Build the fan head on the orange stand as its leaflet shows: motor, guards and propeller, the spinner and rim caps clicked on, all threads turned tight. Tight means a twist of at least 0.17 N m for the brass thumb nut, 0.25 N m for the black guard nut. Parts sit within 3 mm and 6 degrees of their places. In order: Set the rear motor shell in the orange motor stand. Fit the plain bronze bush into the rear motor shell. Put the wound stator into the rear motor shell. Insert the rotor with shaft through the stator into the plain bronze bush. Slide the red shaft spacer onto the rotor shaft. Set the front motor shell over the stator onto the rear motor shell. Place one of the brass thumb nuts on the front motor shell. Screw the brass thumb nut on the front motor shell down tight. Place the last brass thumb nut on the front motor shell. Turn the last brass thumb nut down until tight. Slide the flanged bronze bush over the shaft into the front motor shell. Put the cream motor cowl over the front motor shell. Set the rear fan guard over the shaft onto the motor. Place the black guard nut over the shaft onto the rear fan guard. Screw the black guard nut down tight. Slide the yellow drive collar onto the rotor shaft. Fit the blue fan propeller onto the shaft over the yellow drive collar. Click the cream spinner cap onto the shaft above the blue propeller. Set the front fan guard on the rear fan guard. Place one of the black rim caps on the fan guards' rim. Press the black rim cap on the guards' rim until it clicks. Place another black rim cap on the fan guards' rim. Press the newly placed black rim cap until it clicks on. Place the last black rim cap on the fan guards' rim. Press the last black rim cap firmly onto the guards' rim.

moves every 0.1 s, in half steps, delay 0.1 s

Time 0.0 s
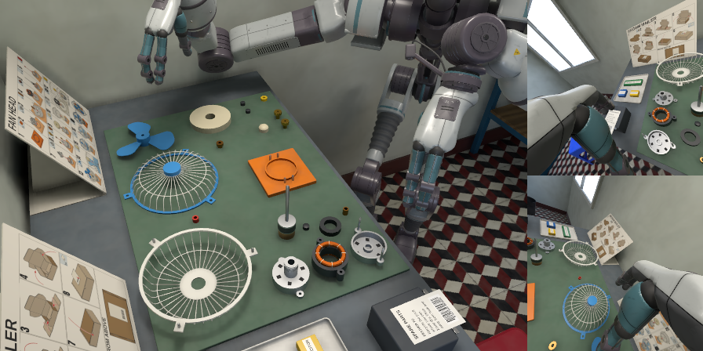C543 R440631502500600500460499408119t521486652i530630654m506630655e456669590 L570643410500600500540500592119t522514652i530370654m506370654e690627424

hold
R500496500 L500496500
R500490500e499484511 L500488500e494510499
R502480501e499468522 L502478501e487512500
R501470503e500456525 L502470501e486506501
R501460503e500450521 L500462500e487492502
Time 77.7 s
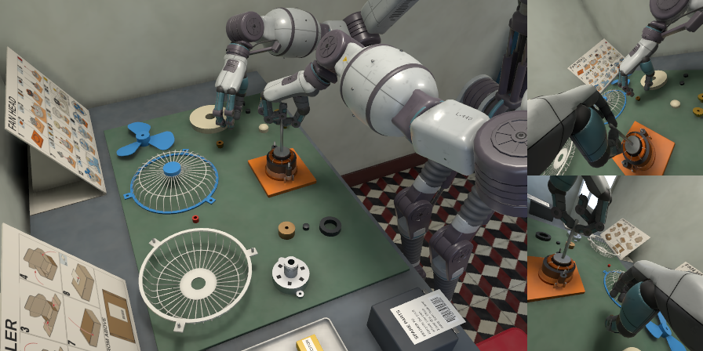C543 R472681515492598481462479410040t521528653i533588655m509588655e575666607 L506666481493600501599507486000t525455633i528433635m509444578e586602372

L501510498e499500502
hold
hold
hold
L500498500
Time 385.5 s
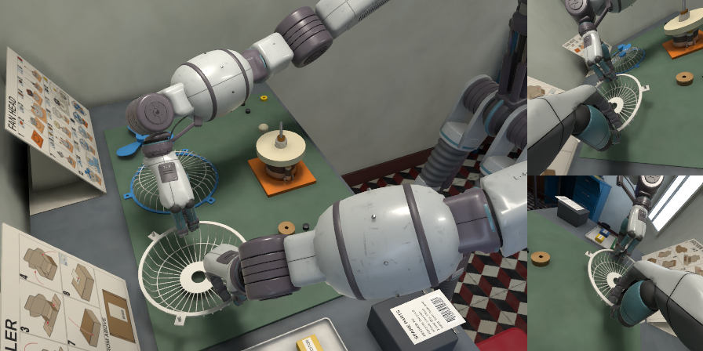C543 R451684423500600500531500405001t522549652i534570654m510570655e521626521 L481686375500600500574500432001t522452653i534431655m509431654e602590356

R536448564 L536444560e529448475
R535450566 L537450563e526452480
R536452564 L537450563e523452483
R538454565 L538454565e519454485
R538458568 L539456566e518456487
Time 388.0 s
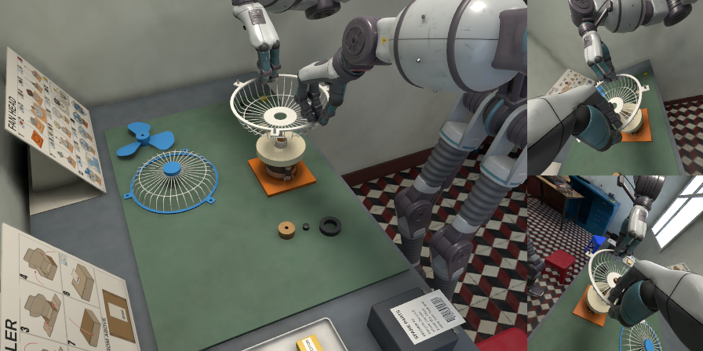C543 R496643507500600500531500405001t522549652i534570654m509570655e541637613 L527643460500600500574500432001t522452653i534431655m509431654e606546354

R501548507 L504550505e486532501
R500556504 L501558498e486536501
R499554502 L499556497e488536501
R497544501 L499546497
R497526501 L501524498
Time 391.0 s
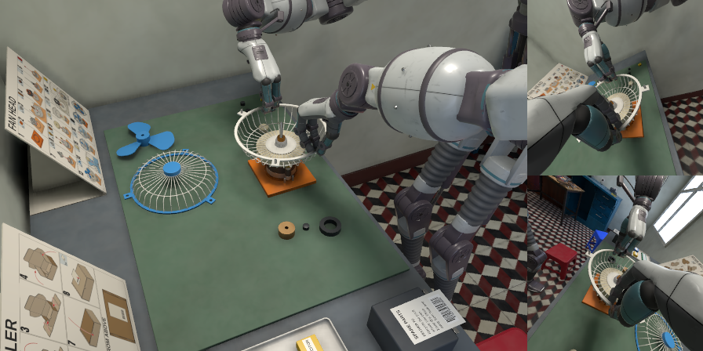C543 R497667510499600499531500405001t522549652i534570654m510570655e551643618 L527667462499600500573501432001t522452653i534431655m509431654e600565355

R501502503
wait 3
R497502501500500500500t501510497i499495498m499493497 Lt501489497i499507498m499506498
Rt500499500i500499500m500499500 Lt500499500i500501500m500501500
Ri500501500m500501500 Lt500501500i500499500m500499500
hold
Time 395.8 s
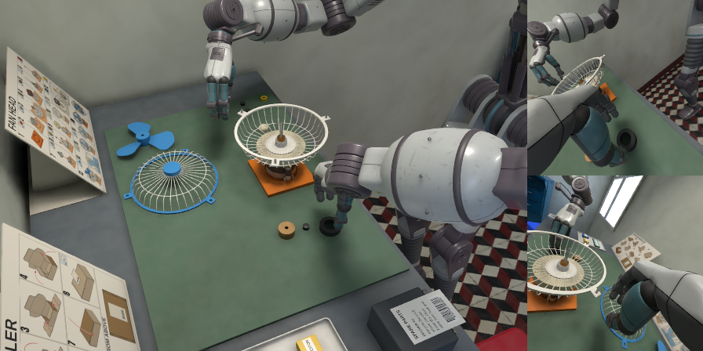C543 R467668506497598480482480404028t521534653i533582654m509583654e553650611 L534689431500600500525500403067t521486653i533398654m509398654e617582348

L500546500e492522507
L502538501e495522504
L500532500e495518504
L500516500e499508502
L500504500
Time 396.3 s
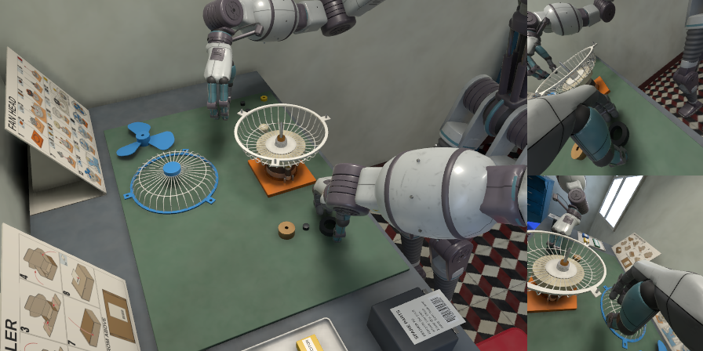C543 R467668506497598480482480404028t521534653i533582654m509583654e553650611 L535701431500600500525500403067t521486653i533398654m509398654e615588349

hold
Lt500496500i500502500m500501500
Lt500492500i500505500m500505500
Lt500493500
Li500505500m500505500
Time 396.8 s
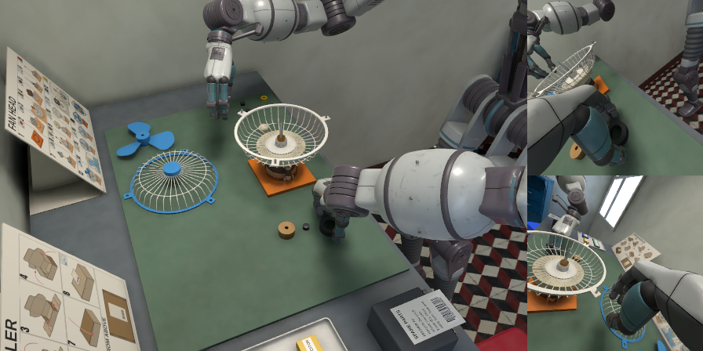C543 R467668506497598480482480404028t521534653i533582654m509583654e553650611 L534701431500600500525500403062t521482653i533400654m509399654e615588350

Lt500497500i500505500m500505500
Lt500497500m500505500
Lt500496500i500504500m500505500
Lt500496500i500504500m500505500
Lt500495500i500504500m500504500
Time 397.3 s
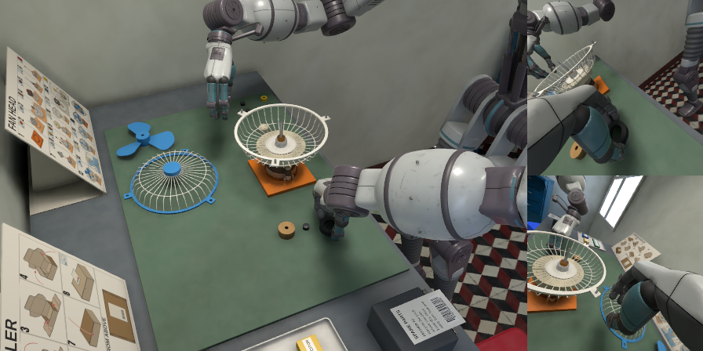C543 R467668506497598480482480404028t521534653i533582654m509583654e553650611 L535701431500600500525500403050t521477653i533407654m509408654e615588349

Li500504500m500504500
Lt500500499i500504500m500499500
Lt500495499i500501500m500501500
Lt501488498i500503499m500504499
Lt502481497i499506499m499508498
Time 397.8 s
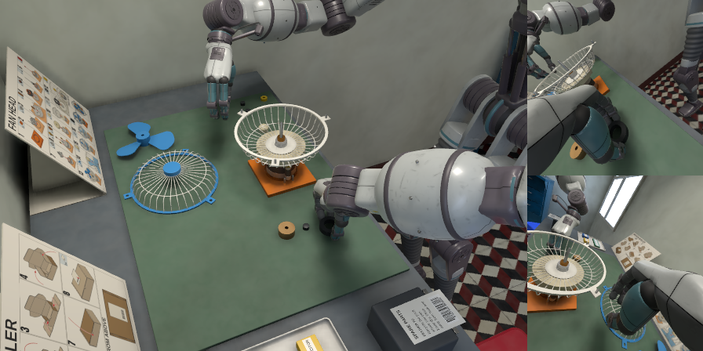C543 R467668506497598480482480404028t521534653i533582654m509583654e553650611 L535701431500600500525500403045t521476653i534411655m509411654e615588350

Lt502482497i499508499m499508498
Lt501482496i499509498m499509497
hold
hold
L500482500m500509498
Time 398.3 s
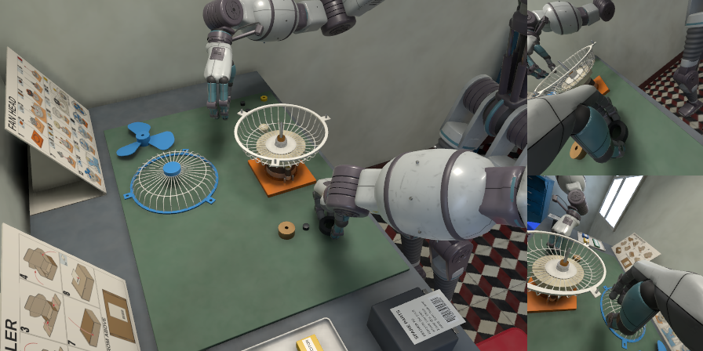C543 R467668506497598480482480404028t521534653i533582654m509583654e553650611 L535701431500600500525500403042t521473653i533411654m509411654e615588349

L500462500
L497432501500498500500e510460490
L494414506500494500500e508448489
L491400518500490500500e507438490
L488400527501484498500e501436494
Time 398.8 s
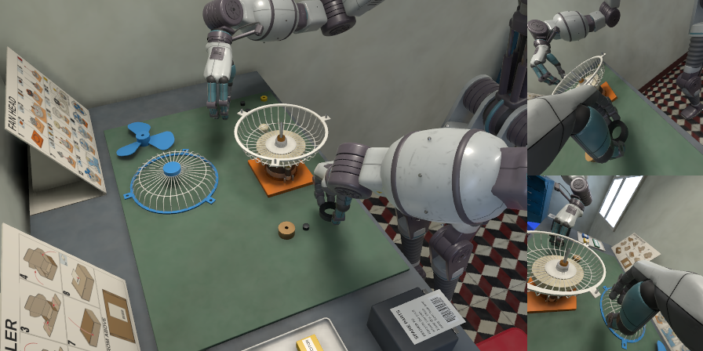C543 R467667505497598480482480404028t521534653i533582654m509583654e553650611 L534686432500600500528500404042t521473653i534411654m509411654e617581348

L478402541501474498500e488430501
L474414549500466500500e476426507
L470428556500462500500e464426517
L469440558500462500500e457432525
L470454561500462500500e464468521
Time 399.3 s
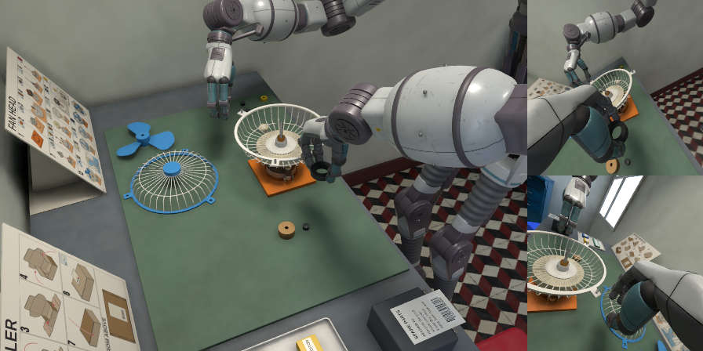C543 R467668506497598480482480404028t521534653i533582654m509583654e553650611 L527664443500600500552500414042t521473653i534411654m509411654e613563348

L471464559500460500500e467498519
L472472557502460501500
L470474556502460501500
L471480559500460500500
L468484560499460502500
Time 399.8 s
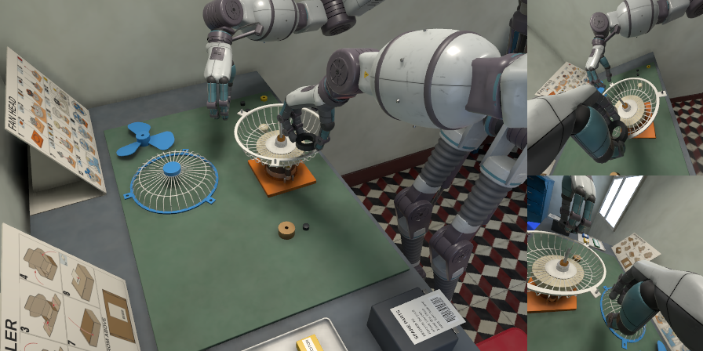C543 R467668505497598480482480404028t521534653i533582654m509583654e553650611 L520656458501600500578500437042t521473653i534411654m509411654e603561354

L468486560501460503500e445534534
L469492558501462503500
L471498555499464502500
L472500553499464502500
L474504549500466500500e445526552
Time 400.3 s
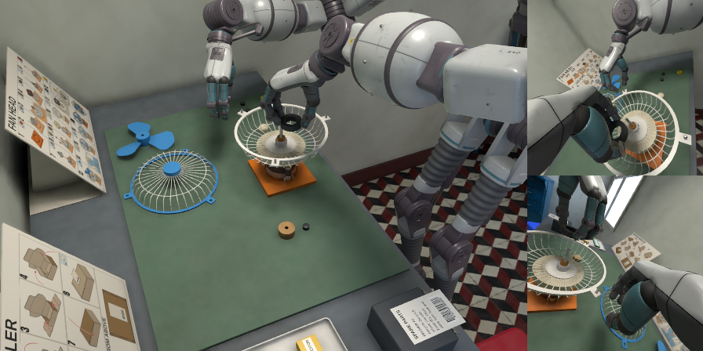C543 R467667506497598480482480404028t521534653i533582654m509583654e553650611 L511653473500600500594500466042t521473653i534411654m509411654e589569363

L479510543500470500500e449524550
R500500500 L483518532497478501500e460524540
L491532520497486501500e474530527
L495544509e489532517
L499556502500498500500e497538510
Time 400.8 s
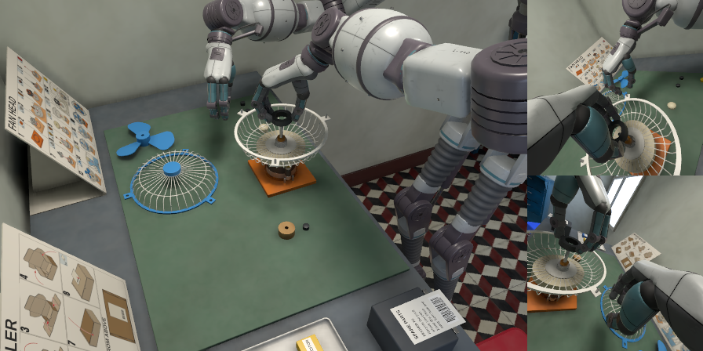C543 R467668506497598480482480404028t521534653i533582654m509583654e553650611 L506658482500600500599500486042t521473653i534411654m509411654e577575373

L500556500e500538504
L500544500e501530503
L500524500e502516501
L500510500e500506500
hold
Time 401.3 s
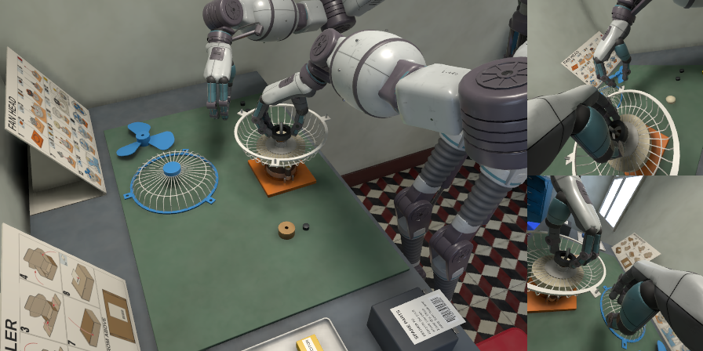C543 R467668506497598480482480404028t521534653i533582654m509583654e553650611 L506668482500600500599500486042t521473653i534411654m509411654e577583375

hold
L499510497
L499520497
L501528498
L500524500
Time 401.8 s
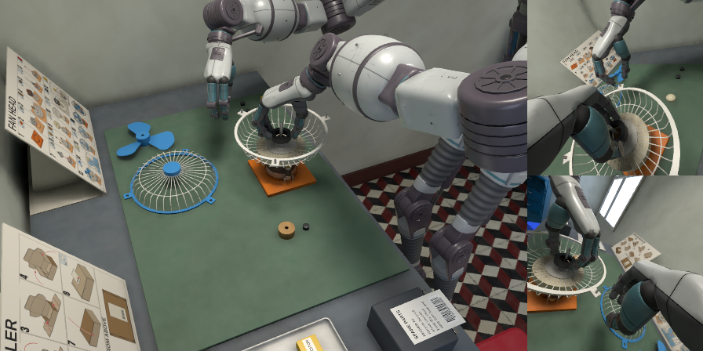C543 R467668506497598480482480404028t521534653i533582654m509583654e553650611 L506671481500600500599500486042t521473653i534411654m509411654e577584375

L500516500
hold
hold
hold
L500502500500506500500
L500502500500512500500e503488495
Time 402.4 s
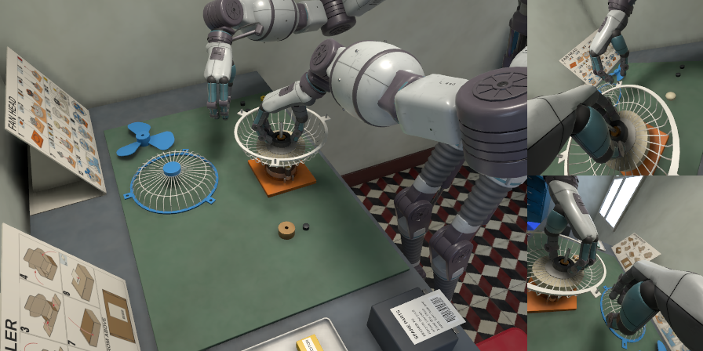C543 R467668506497598480482480404028t521534653i533582654m509583654e553650611 L506673481500600500599500486042t521474653i534412654m509412654e577587375

L500502500500520500500
L500502500500526500500
L500502500501532498500
L498502499501536498500e503466490
L498502499500534500500
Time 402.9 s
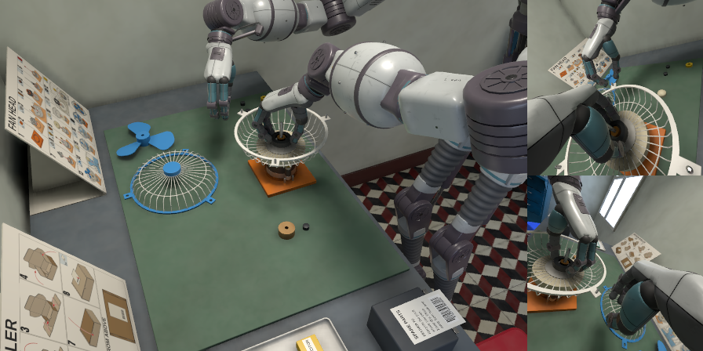C543 R467668506497598480482480404028t521534653i533582654m509583654e553650611 L506674481500600500595500468041t521473653i533412654m509412654e578583373

L500502500502530501500
L500502500503524499500
L498502499501516498500
hold
hold
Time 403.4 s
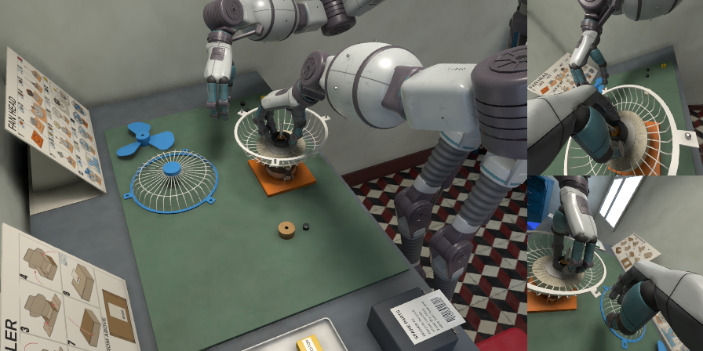C543 R467668505497598480482480404028t521534653i533582654m509583654e553650611 L506674481499600500585501447042t521474653i533412654m509412654e578576372

hold
L500502500500514500500
L502502501500528500500e487454511
L502502501501538498500
L501502503501540498500
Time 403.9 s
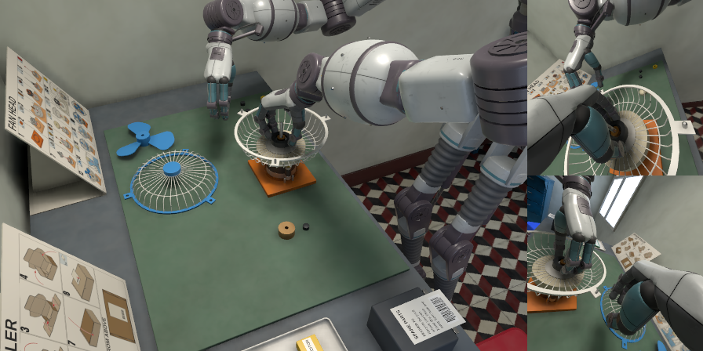C543 R467668505497598480482480404028t521534653i533582654m509583654e553650611 L506674481499600500577501436041t521474653i533412654m509412654e577572373

L501502503501540498500
L502502501498538499500
L500502500498536499500e478454533
L499502502500532500500
L501502503501532498500e513566475
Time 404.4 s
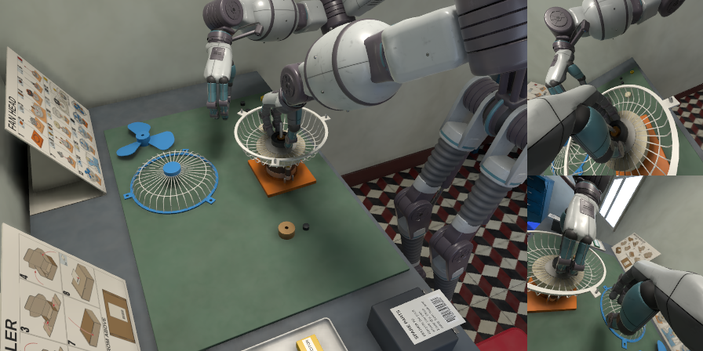C543 R467668506497598480482480404028t521534653i533582654m509583654e553650611 L506673481499600500551500414041t521474653i533412654m509412654e571554381

L502502501501532498500e520592467
L500502500501532498500e522596471
L502502501500532500500e518586483
L502500501500532500500e514582491
L501500503500548500500e510604503
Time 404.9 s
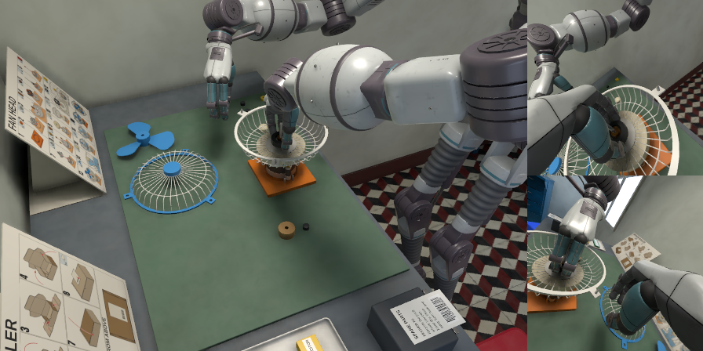C543 R467667505497598480482480404028t521534653i533582654m509583654e553650611 L506674481499600500526500403042t521474653i533412654m509412654e575572376

L500502500501568498500e502620522
L501502498501584498500
L502502501498596499500
L501502503497608501500t502482497m500509497
L502502501496614498500e430504601
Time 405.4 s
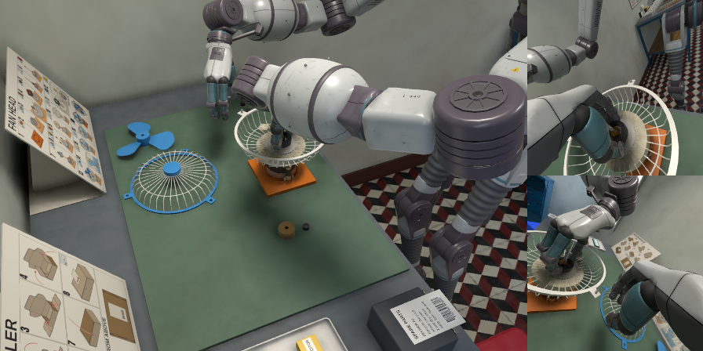C543 R467668505497598480482480404028t521534653i533582654m509583654e553650611 L506674481499600501459500409041t521474653i533412654m509412654e572594383

L502502501496604498500t501487498i499505499m500506498
L502500501496564498500t500496500i500501500m500501500
L502500501496526498500t499500500i500499500m500499500
L503502499i500499500
Lt499500499i500499500m500498500
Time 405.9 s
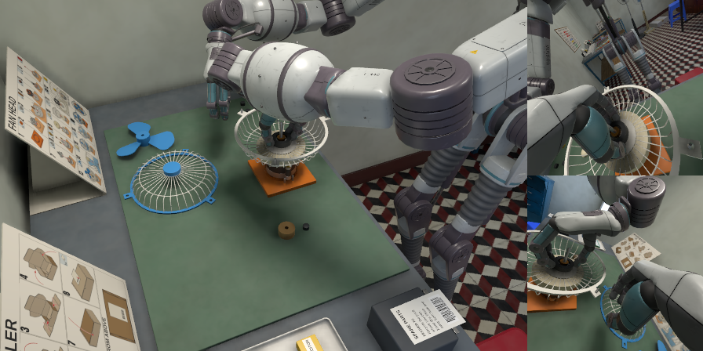C543 R467668506497598480482480404028t521534653i533582654m509583654e553650611 L506674481500600501415500447045t522477653i534412654m509412654e561594399

Li500498500m500498500
Lt499502499i500496500m500496500
Lt499505500i500493500m500492500
Lt500505500
Li500496500
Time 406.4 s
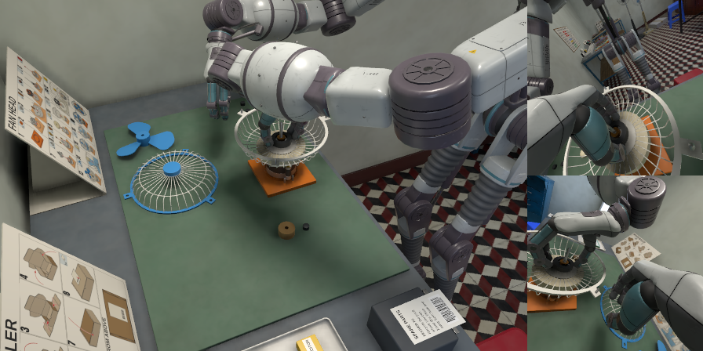C543 R467668506497598480482480404028t521534653i533582654m509583654e553650611 L507674481500600500415500447055t521481653i534406654m509405654e561595400

Lt500500501m500499500
hold
hold
L498500499t500499500i500499501
L494500499500496500500e497494501
L496500500500484500500e505496491
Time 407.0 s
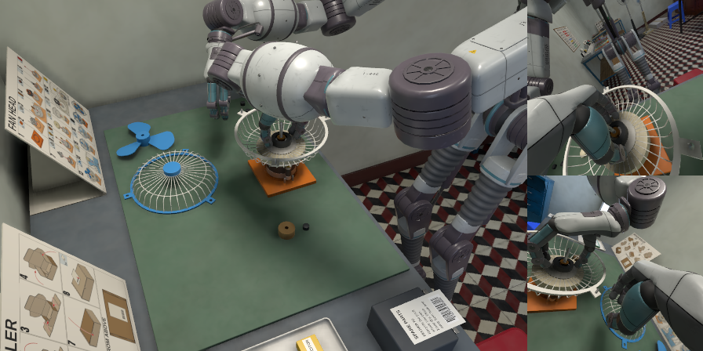C543 R467668506497598480482480404028t521534653i533582654m509583654e553650611 L506674481500600500415500447058t521481654i534403655m509403654e561595400

L497500501500466500500
L500500500500436500500e535506444
L501502498500410500500
L500500496502398501500e562500409
L499498497502396501500
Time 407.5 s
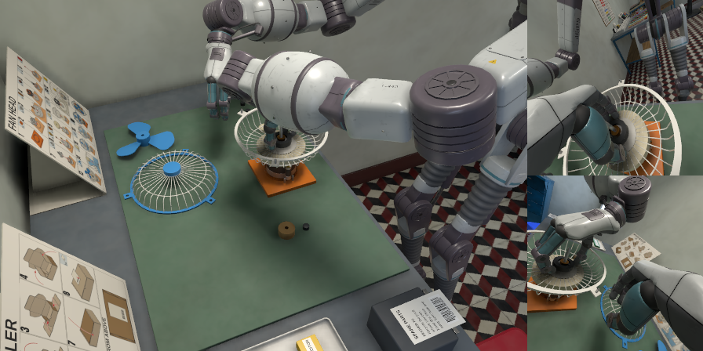C543 R467668506497598480482479404028t521534653i533582654m509583654e553650611 L506674481501600498452499412058t521481653i534403655m509403654e566595391

L500496500504404502500e555476427
L501500503504416502500
L499498502504426502500e526448455
L502500501504434502500e513436471
L501500498502442501500
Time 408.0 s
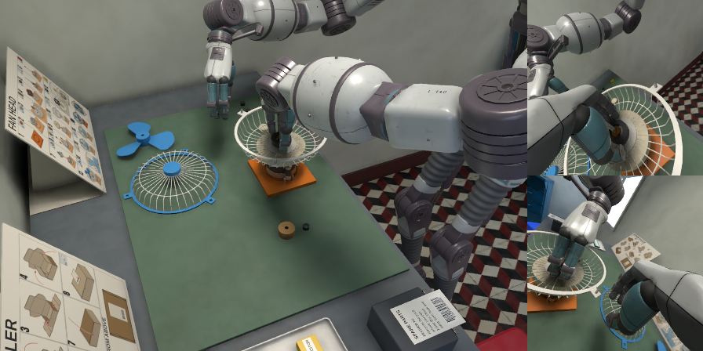C543 R467668506497598480482480404028t521534653i533582654m509583654e553650611 L505674481501600499526499403058t521481653i534403655m509403654e578587375

L500496500502446501500e513478484
L502500501502444501500e526538480
L502502501501440503500e542590477
L501500498499436502500e539598487
L499498497499430502500
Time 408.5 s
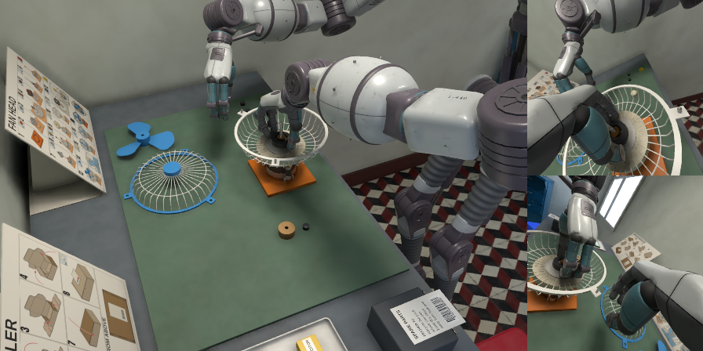C543 R467668506497598480482480404028t521534653i533582654m509583654e553650611 L506674482501600500570499428058t521481653i534403655m509403654e583588370

L498498499499422502500
L497500501498412504500
L497500501498404504500e486572547
L497500501497398501500
L498500499497394501500e457562581
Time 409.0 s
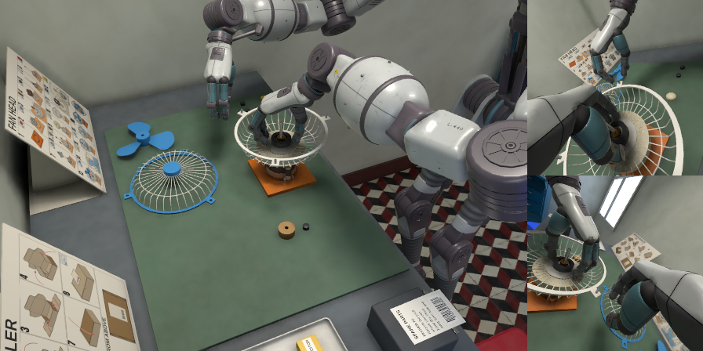C543 R467668506497598480482480404028t521534653i533582654m509583654e553650611 L505674481500600502600500495058t521481653i534403655m509403654e586608375

L502502501496398500500t500499500i500502500m500501500e449548586
L502500501495432502500t500495500i500505500m500505500e457520563
L499498502495470502500t500492500i500509500m500508500
L501502498496494500500t500501500i500511500m500510500
Li500506500m500511500
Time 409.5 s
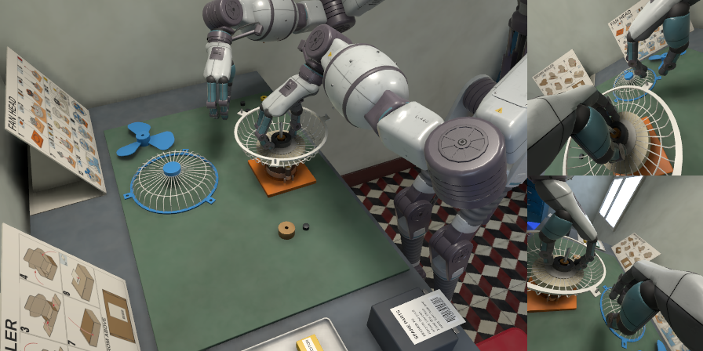C543 R467668506497598480482480404028t521534653i533582654m509583654e553650611 L505674481499600501586500552049t521478654i534409655m509409654e577617389

Li500506500m500505500
Lt500499500i500502500m500499500
Lt500491499i500504499m500501499
Lt501484498i499506498m500505498
Lt501480497i499509498m500508498
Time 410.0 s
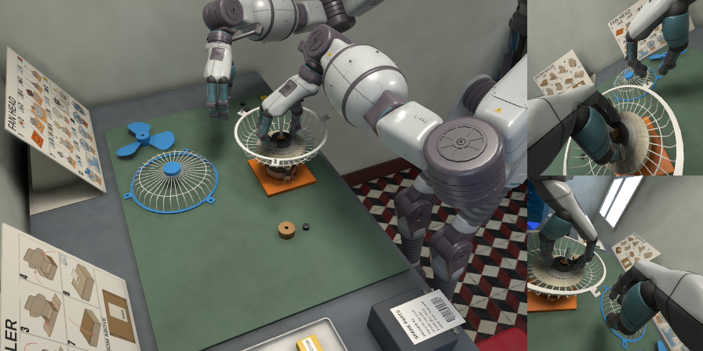C543 R467668506497598480482480404028t521534653i533582654m509583654e553650611 L505674481500600500586500551044t521479653i534415655m509414654e577617389

L500500500500502500500t501482497i499509498
L498500499500516500500t501481497i499512498m499509498
L498500499500534500500t501484498i499510498m499508498
L500500500500564500500t501482497i499510497e525460445
L500500500500588500500t501481496m500508497
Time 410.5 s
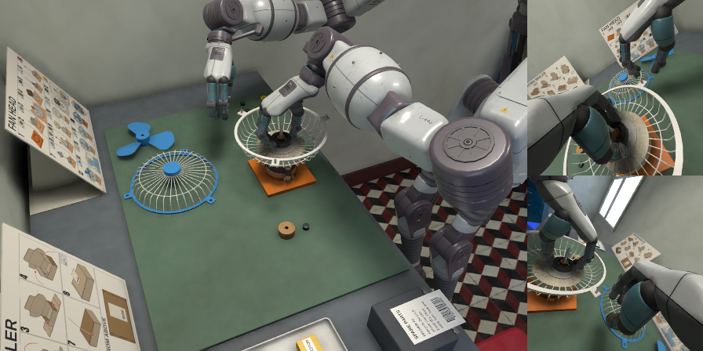C543 R467668506497598480482480404028t521534653i533582654m509583654e553650611 L505674481500600499593500537042t521478653i534416655m508416654e578616387

L501500498503602499500e539434423
L501500498503604499500i498510498
L501500498504596500500e520426450
L501500498504586500500
L501500498503578499500
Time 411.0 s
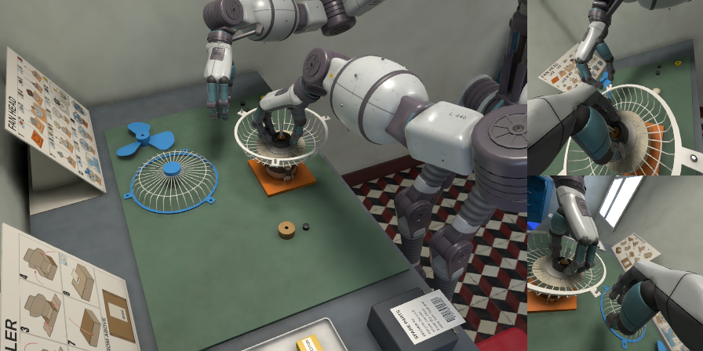C543 R467668506497598480482480404028t521534653i533582654m509583654e553650611 L506674482500600499589500454042t522477653i534416655m509416654e585600372

L501500498503568499500
L499500497504560497500e474424506
L499500497502556496500
L497500496501554498500
L499500497501554498500
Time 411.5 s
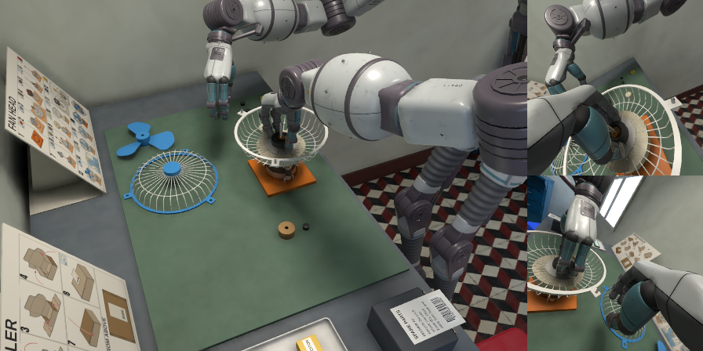C543 R467668506497598480482480404028t521534653i533582654m509583654e553650611 L506674482500600500550500414042t522477653i534415655m509415654e580583371

L499500497501556498500e500560513
L496500498500558500500e505590521
L497500496500570500500e501612537
L497500496500586500500e481592558
L498502499498598499500
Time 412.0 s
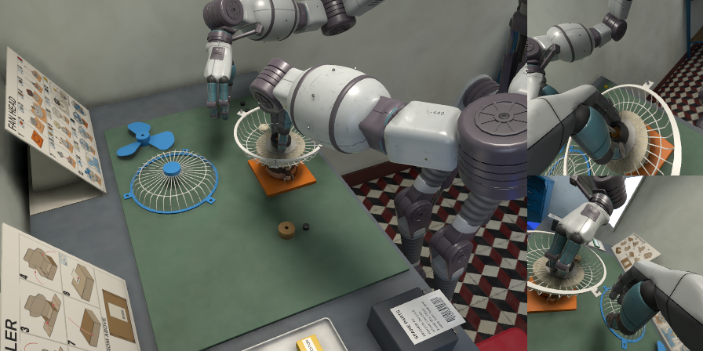C543 R467667505497598480482480404028t521534653i533582654m509583654e553650611 L506674481499600501498501400042t522477653i534415655m509415654e580598376

L496500498498602499500
L496500498498604499500t499483497i499512497e429488591
L496502498498606499500
L496500498497580501500t500492499i499506499m500504499
L497500501496540500500t501500500i499500500m500501500
